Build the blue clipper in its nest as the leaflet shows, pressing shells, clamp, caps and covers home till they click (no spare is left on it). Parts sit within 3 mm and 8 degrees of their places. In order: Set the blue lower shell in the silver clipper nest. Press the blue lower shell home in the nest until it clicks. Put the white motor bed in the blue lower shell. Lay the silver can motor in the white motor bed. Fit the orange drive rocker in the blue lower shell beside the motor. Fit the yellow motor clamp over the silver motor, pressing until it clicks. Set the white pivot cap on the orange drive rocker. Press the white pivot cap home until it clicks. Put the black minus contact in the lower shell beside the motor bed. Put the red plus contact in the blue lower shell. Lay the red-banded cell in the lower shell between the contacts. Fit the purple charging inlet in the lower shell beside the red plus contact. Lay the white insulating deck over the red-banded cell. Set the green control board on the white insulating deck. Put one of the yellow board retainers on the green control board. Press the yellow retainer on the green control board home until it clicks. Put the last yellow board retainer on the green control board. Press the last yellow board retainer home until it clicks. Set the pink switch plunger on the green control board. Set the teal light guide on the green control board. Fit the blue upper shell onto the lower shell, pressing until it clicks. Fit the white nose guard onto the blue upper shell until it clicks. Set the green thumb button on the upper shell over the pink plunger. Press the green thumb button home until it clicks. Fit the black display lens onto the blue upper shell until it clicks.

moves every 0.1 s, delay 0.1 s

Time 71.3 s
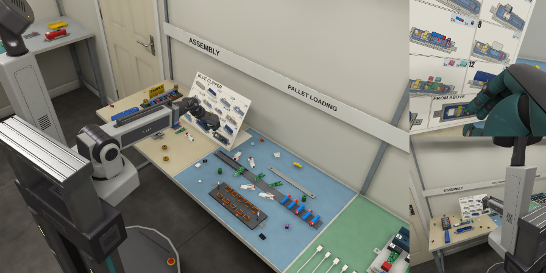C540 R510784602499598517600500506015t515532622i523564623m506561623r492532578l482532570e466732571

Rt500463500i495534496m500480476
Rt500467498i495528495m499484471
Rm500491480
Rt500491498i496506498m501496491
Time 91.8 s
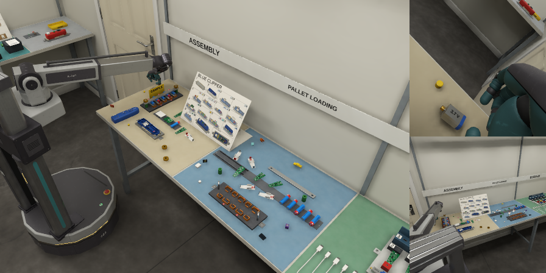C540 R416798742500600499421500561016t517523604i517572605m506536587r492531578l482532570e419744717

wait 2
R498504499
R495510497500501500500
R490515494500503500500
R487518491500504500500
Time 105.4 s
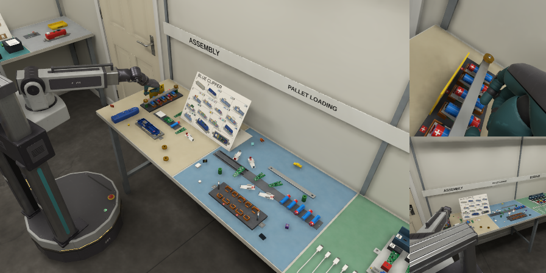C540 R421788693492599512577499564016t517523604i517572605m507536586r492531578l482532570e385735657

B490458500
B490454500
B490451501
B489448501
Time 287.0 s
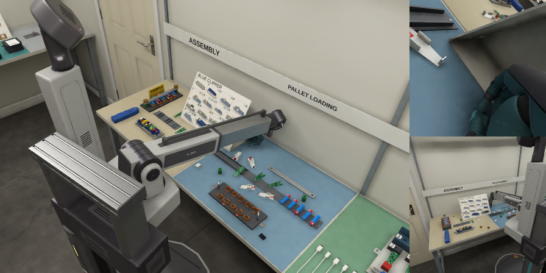C540 R567807597499600496409500540000t517536604i519558604m507534581r492530574l483531566e575752577

R492465479502508498500
R485459469502514497500
R478457465502519496500
R469459469502523496500
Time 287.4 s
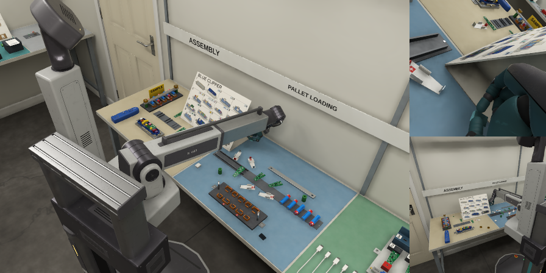C540 R562791586503600500418503557000t517536604i519558604m507534581r492530574l483531566e565737560

R462465477501526496500
R456473492500527496500
R451480506500526496500
R448488520500526497500
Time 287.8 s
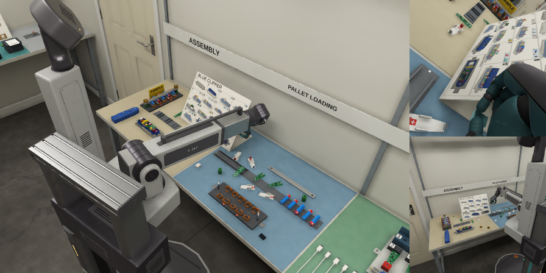C540 R544778581509600498446506584000t517536604i519558604m507534581r492530574l483531566e537725546

R447493529500525498500
R447498535500524499500
R449501538500522500500
R449503541501521500500
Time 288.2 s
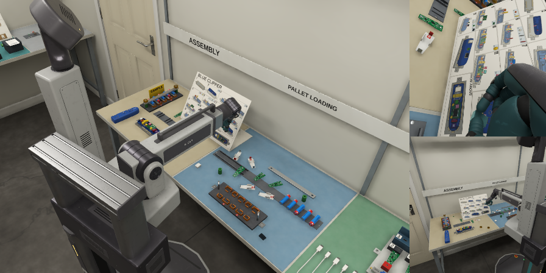C540 R521776594510599494479508597000t517536604i519558604m507534581r492530574l483531566e509723552

R450505542501520500500
R449506542500520501500
R450507541500520501500
R450508541501519501500
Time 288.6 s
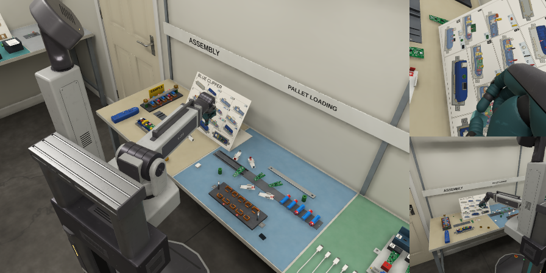C540 R502778608508599492505508600000t517536604i519558604m507534581r492530574l483531566e491724561

R449509540502519501500
R448509538502520502500
R447509535502520502500
R445509532502521502500
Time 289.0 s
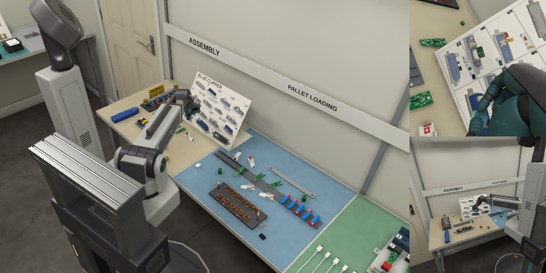C540 R476782626504600491536506593000t517536604i519558604m507534581r492530574l483531566e462728579

R444509527503521503500
R442510521504521503500
R440511514505522503500
R439512506505522503500
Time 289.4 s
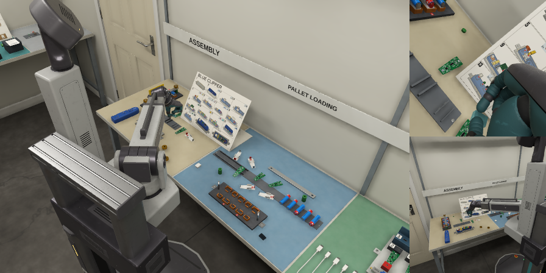C540 R450787634499600496563504578000t517536604i519558604m507534581r492530574l483531566e437732588

R441513499506521503500
R449516493506518502500
R460518490505514502500
R477519492503509502500
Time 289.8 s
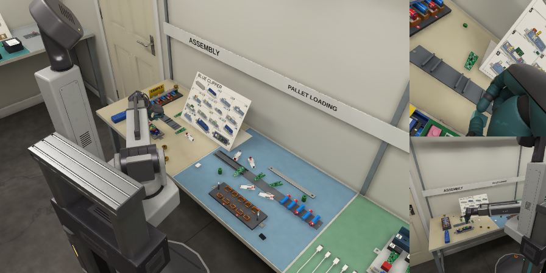C540 R428793632497600505581500559000t517536604i519558604m507534581r492530574l483531566e415739586

R491518496
R499511499
hold
hold
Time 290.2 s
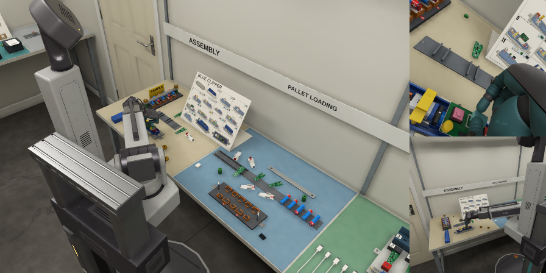C540 R425798631496600506583500556000t517536604i519558604m507534581r492530574l483531566e412743585

hold
hold
R501500500500501500500
R502500500
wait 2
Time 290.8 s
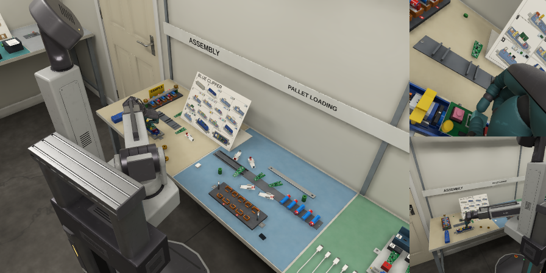C540 R425798631496600506583500556000t517536604i519558604m507534581r492530574l483531566e413743585

hold
R501500500499496500500
R502501499499491501500
R502503499499490501500
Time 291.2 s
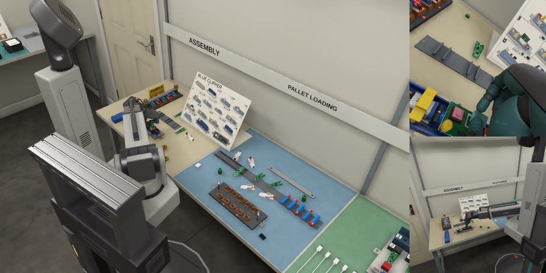C540 R425799630496600505579501561000t517536604i519558604m507534581r492530574l483531566e414743585

R501503499
R501503500
R501505500
R501505500
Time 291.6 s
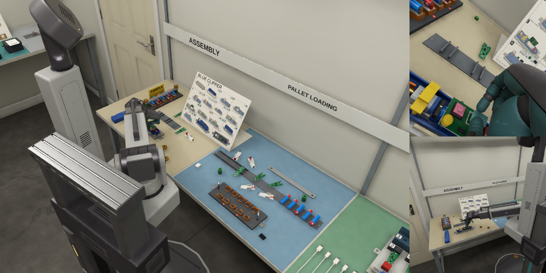C540 R426800630495600504576501564000t517536604i519558604m507534581r492530574l483531566e415744584

R501503501
hold
hold
hold
Ri500499500
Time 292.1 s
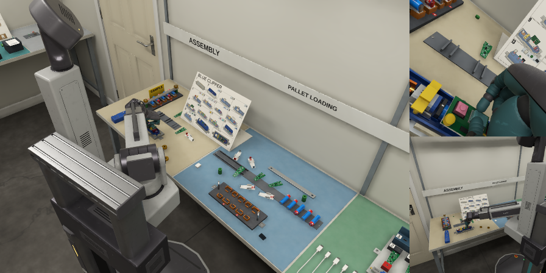C540 R425801630495600504577501564000t517536604i519558604m507534581r492530574l483531566e415745584

Rt501500500i500501500r500500501l501500500
Rt500499500r500500501l501500500
Rr500500499l499500500
Rt500497500i500503501m500501502r500500501l500500502
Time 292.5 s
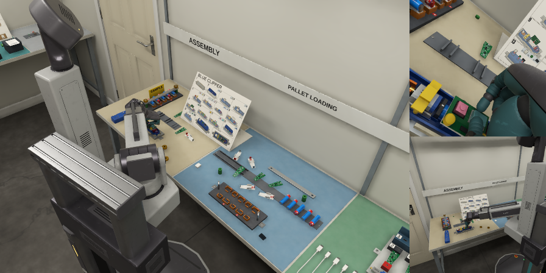C540 R425801630495600504577501564000t517535604i519559604m507534581r492530574l483531566e415745584

Rt500495501i499505501m500501503r500501502
Rt500496500i499505501l500501502
Rm500501503r499501502l500501502
Rl500501502
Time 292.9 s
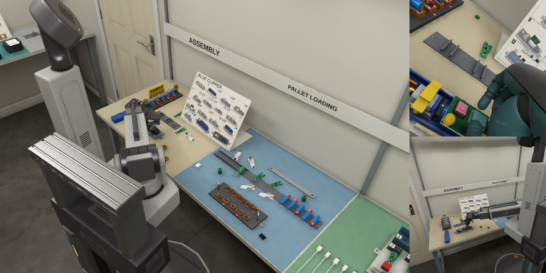C540 R425801630495600504577501564004t517531604i518564605m507536585r491532577l482532569e415745584

Rm500501502l500501502
Rr500500501
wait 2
R501493500
R501486500
R501478500
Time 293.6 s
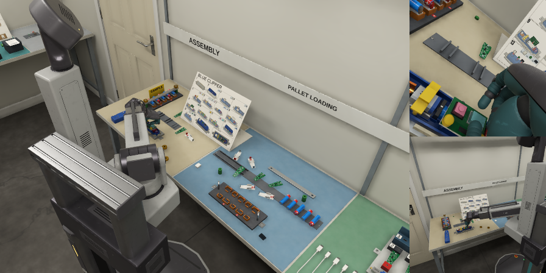C540 R425798630495600504576501564005t517531604i518565605m507536586r491532578l482533570e415743584

R502474500
R502479500
R501486500
hold
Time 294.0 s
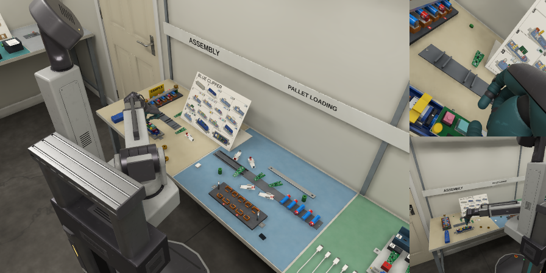C540 R426790630495600504577501564005t517531604i518565605m507536586r491532578l482533570e415736584

R501498500
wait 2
Rt500499501i500501502m499500501
Rt501493508i499510510m499505508
Rt501480515i501523515m498521527
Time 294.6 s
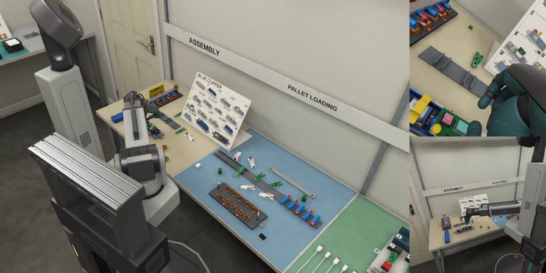C540 R425789630495600504577501564008t518529606i518567608m506537588r491532578l482533570e415735583

Rt501469516i504533512m498552535
Rt499469510i506526505m501561527
Rt497477504i505514500m502544511
Rt497488500i503507498m502525500
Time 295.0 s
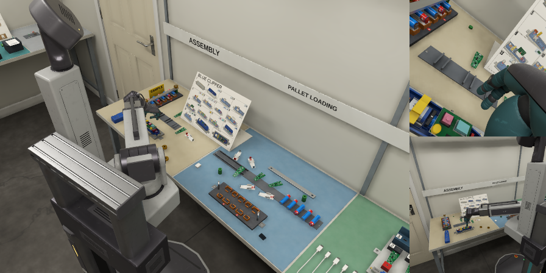C540 R425789630495600504577501564088t517495622i523600620m506596624r491532578l482533570e415735583

hold
hold
R497498505500494500500t499503500i500496501m500495500
R491497511500488500500t500507500i500492502m500491500
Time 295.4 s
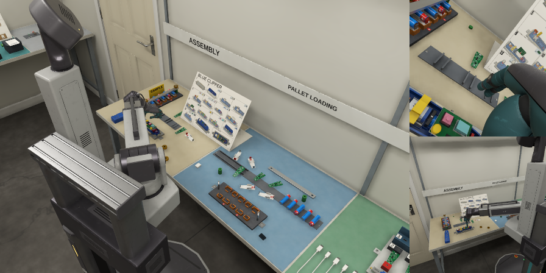C540 R425789631495600504574501567093t515491622i524603619m506604623r491532578l482533570e415735584

R483497520499479499500t500510500i500490503m500488500
R476498527499471499500t500511500m500488500
R472498533500465499500t500511500i500494502m500495500
R469498535500462499500t500505500i500497501m500495500
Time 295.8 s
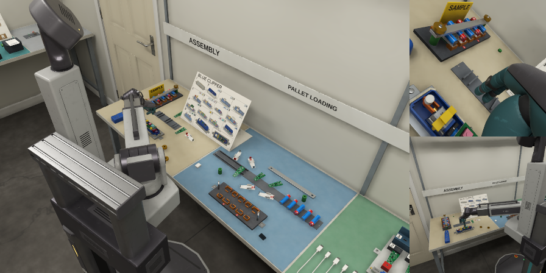C540 R415788641496600501544501590073t515503622i524593622m506590623r491532578l482533570e414734590

R468499536500460499500t500503500i500495501
R467500535501459499500t500502500
R467502535501459500500t500499500i500501500
R468503534501460500500t500501500i500499500m500498500r500499498l501499499
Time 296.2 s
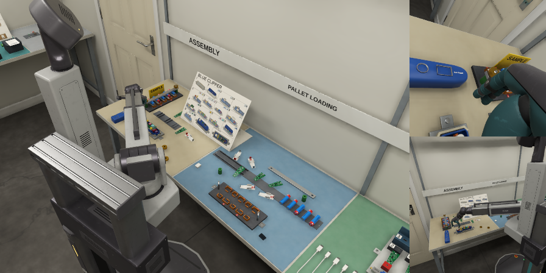C540 R400789655499600499487501599067t515507622i524588623m506588623r491532578l482533570e413735605

R469504533501462500500t500499500i500501500m500499500r500500499l500500501
R472505529501466501500t500502500m500499500
R479504521501475501500i500499500m500501500
R487503514501484501500
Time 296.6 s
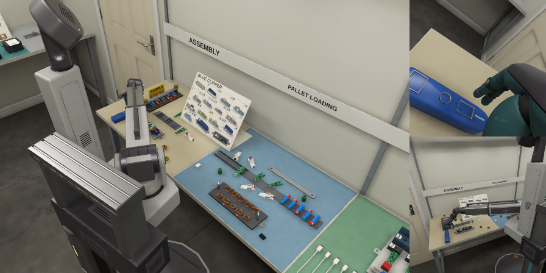C540 R388791667501600500443501582066t515507622i524589623m506587623r491532578l481532570e411737622

R494502507501492501500
R499501502500497501500
hold
hold
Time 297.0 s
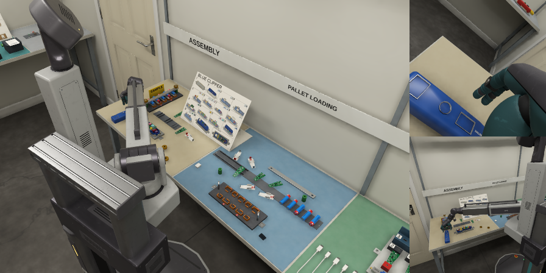C540 R386792668500600500437500577065t515508622i524587623m506588623r491532578l481532570e411738625

R498505500
R493512499
R488517499500501500500
R485519498
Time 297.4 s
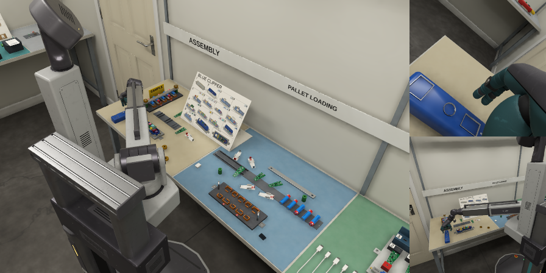C540 R383796668500600500437500578065t515508622i524587623m506588623r491532578l481532570e409742625

R489520499500501500500
R496521500
R500520500
R501517500t500501500i500498500m500498500
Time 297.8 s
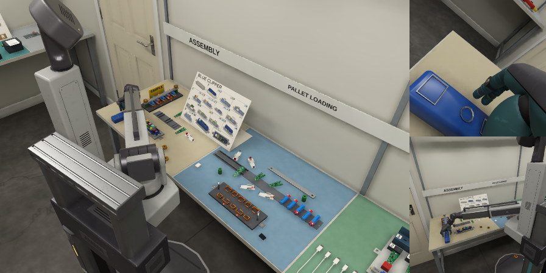C540 R380805668500600500438500578065t515508622i524588623m506588623r491532578l481532570e405749624

R501510500t500504500i500495500m500495500
Ri500495500
Rt499504500i500496500m500496500
hold
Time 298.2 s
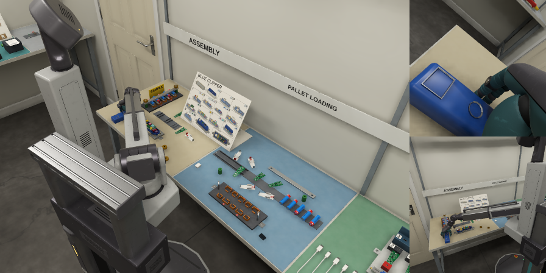C540 R380808667500600500438500578056t515512622i524582623m506583623r491532578l481532570e405752624

Rt500502500
Rt500505499i500496500m500496499r500499499l501500500
Rt500498500i501500500m500499500r500499500
Rt500501500i500499500m500498500
Rt500502500i500498500m500498500
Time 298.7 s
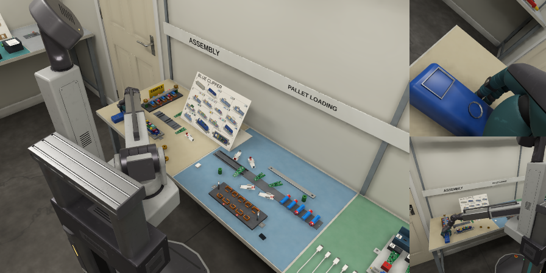C540 R380807668500600500438500578052t515513622i524580623m506581623r491531578l482532570e405751624

Rt501513498i499493500m500493499r500499497l501500498
Rt500501500i500499500m500499500r500500499l500500501
Rt500507499i500496500m500496500r500500499l501500500
Rt501518496i499490499m500491498r500499497l501499498
Rt503529491i499484498m500485496r500499496l502499496
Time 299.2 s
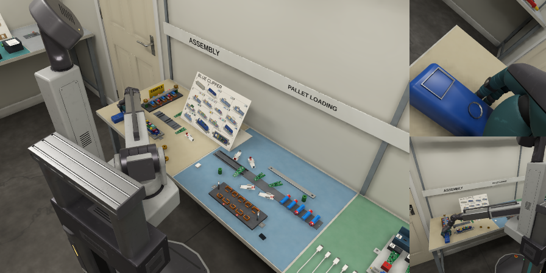C540 R380807668500600500438500578046t515517622i524578623m506578623r491531577l482532569e405751624

Rr500499496
Rt503529491i498483497m499484496r500499496l502499496
Rr500499496l501499496
Rr500499496
Rt503530491r500499496l501500497
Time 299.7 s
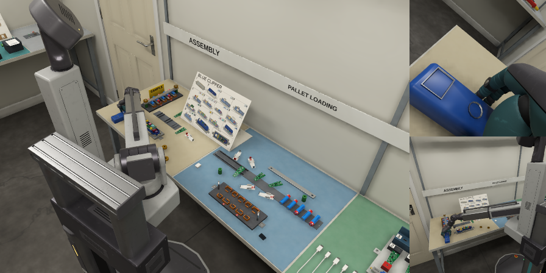C540 R380807668500600500438500578043t515518622i523577623m506576623r492529572l484530563e405751624

Rr500499496l501500497
R502498500
R502491499i499484498r500499496l500500498
R502482498500502501500
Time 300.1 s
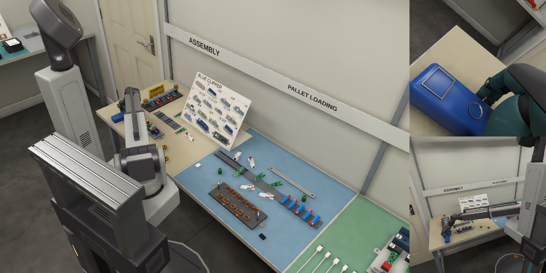C540 R380806667500600500438500578043t515518622i523576623m506576623r492528568l484530559e406750624

R507474494501509501500
R514471489501517501500t502530490r500500497l500501499
R522473481502527501500
R527478475502534501500
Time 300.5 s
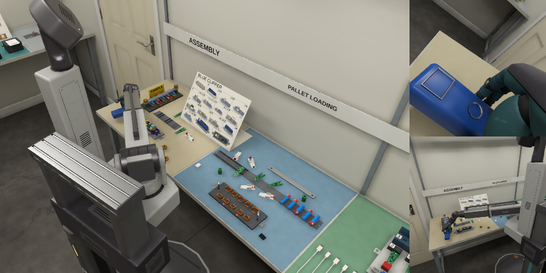C540 R385795663499600502458498591043t515518622i523577623m506576623r492528566l483531557e407741615

R531482472502537500500
R534485471503538500500
R536489469503537499500
R538493467503536499500
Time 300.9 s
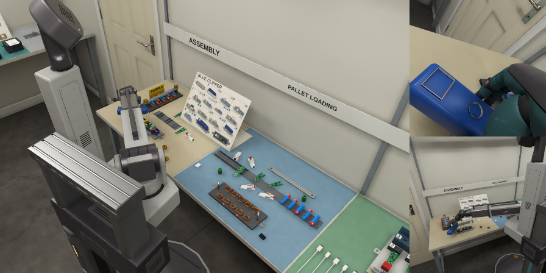C540 R399789651500600506510494599043t515518622i523577623m506576623r492528565l483531557e407736596

R539498467503535498500
R539502467503535497500
R534506471503534497500
R526509477503531497500
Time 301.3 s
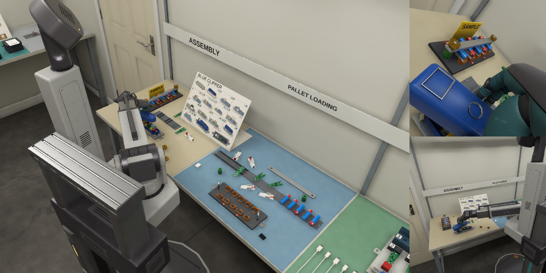C540 R415789638506599510557489582043t515518622i523577623m506576623r492528565l483531557e407738585

R516511486502523497500
R509511492501514497500
R505508497500507498500
hold
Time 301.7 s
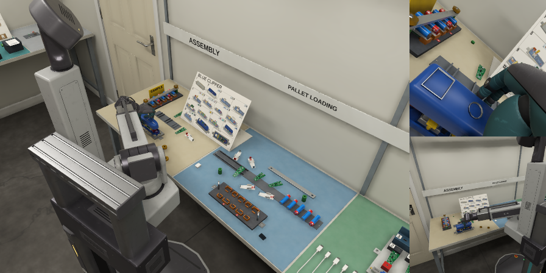C540 R419793634511599511574484566043t515518622i523577623m506576623r492528565l483531557e404742584

hold
hold
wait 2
R500502501499499499500
R500503501499499497500
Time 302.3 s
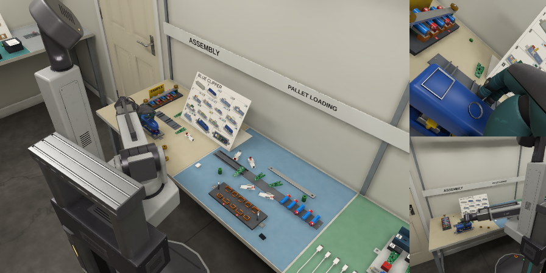C540 R419793634512599510574484566043t515518622i523577623m506576623r492528565l483531557e404743585

R500503501
R501503500
R501504500
R501505500
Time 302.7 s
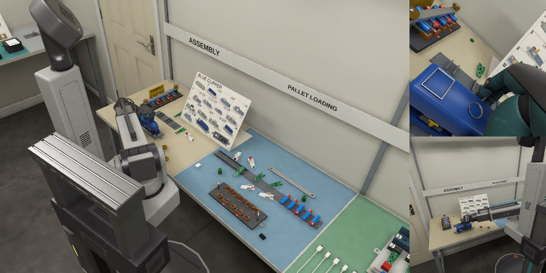C540 R419795634514599510573483566043t515518622i523577623m506576623r492528565l483531557e402745585

R501505500
R502505500
R502505500
R502504501
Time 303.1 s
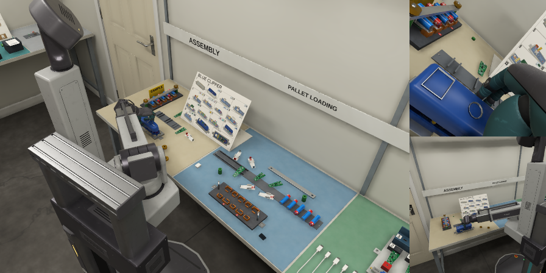C540 R419797634514598510573483566043t515518622i523577623m506576623r492528565l483531557e402747585

R503503502
R504502503498500502500
R504501503495500506500
R504502502494500508500
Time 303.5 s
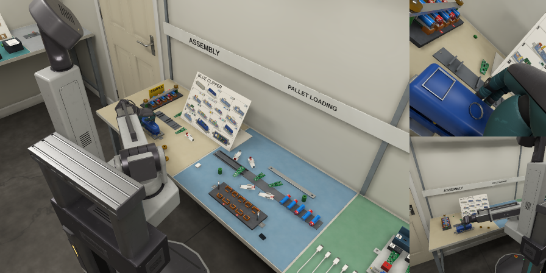C540 R420799635511599506573488567043t514518622i523576623m506576623r492528565l483531557e404746587

R503503502495500507500
R502503501497500504500
R501503500498500502500
R501504500
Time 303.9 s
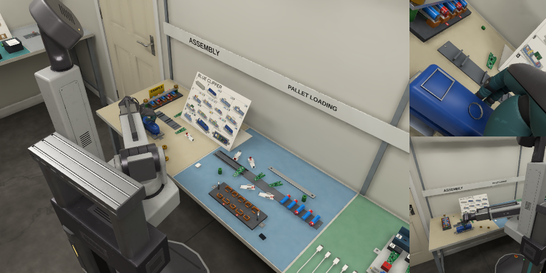C540 R420800635504600501574496567043t514518622i523576623m506576623r492528565l483531557e407745590

R501504500
hold
hold
hold
Rt506543481i498475494m500476491r500501499
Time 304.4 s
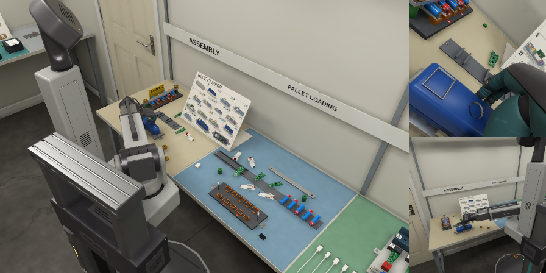C540 R420801635504600500574497567042t515519622i524576623m506576623r492528565l483531557e407746590

Rt507549476i498471493m499473489
R501502500t507551473i497468491m499470487r500501498
R501504500
R501506500t507551473
R501508500
R501510500
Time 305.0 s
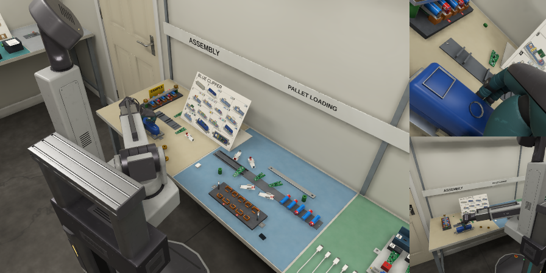C540 R420801635503600500574497567042t515519621i523576623m507576623r492529564l483531557e407746590

R501513500
R501515500
R501516500
R501500501
